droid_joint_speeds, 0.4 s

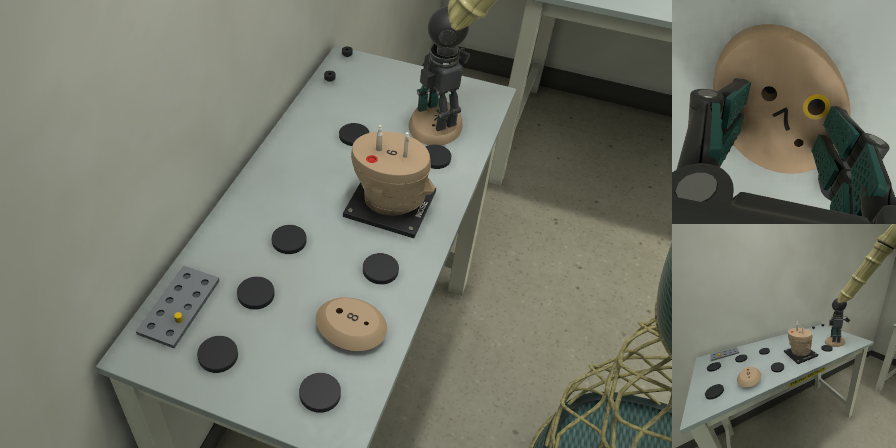R joints 138 29 -3 106 -38 -33 -35, 684 -448 836, 0 0 -100, -71 71 0, 70. Torso joints 600. Base. Camera 483 945 1932, 21 -65 -73, -95 -31 0

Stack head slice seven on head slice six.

[0.05, 0.07, -0.01, 0.11, -0.20, 0.04, -0.29, 0.38, -0.001, 0.000, 0.000, 0.000]
